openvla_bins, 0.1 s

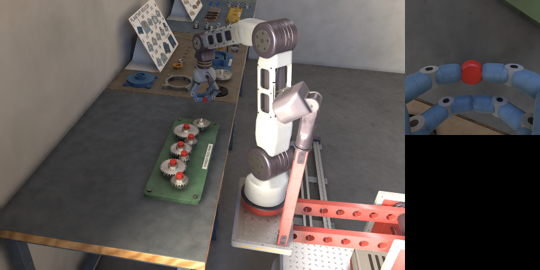R 1 -150 1608, -4 83 55, -94 16 -31, 16, tips 19 -16 130, 18 16 130, -18 6 130, -18 -6 130. Base. Camera 826, 3 -83 -55

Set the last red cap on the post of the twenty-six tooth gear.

126 135 112 128 128 128 3 128 128 128 128 128 128 128 128 128 128 128 128 128 128 128
